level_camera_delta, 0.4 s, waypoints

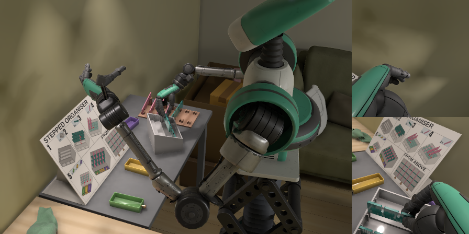R -35 1002 1539, -2 92 -38, -98 -9 -17, 0, tips 15 39 125, 24 52 126, 7 53 125, -10 42 56, -22 41 51. L -211 587 1158, 26 -17 95, 95 -13 -28, 96, tips 15 12 123, 21 -106 124, 4 -106 125, -13 -107 122, -28 -104 102. Base. Camera 1920, 1 55 84, 100 -1 0

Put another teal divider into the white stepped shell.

R495507492500497500500t502518492i497490496m499491496r500500500l500500500 L500500500
